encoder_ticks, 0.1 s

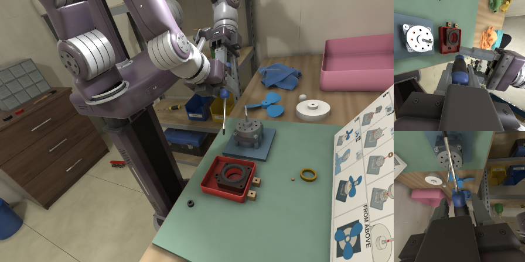R joints 3 12 32 123 83 42 6, 356 -56 233, 13 66 -74, -99 1 -17, 50. L joints -12 -7 56 107 85 42 -68, 348 -24 257, 12 -71 -70, -13 -71 70, 29. Torso joints 803. Base. Camera 584 -545 497, -49 66 -57, 87 43 -24
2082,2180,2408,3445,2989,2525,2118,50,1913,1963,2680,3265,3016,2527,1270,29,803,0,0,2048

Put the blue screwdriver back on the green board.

2079,2181,2412,3442,2998,2523,2112,50,1914,1963,2681,3265,3016,2529,1269,0,803,0,0,2048
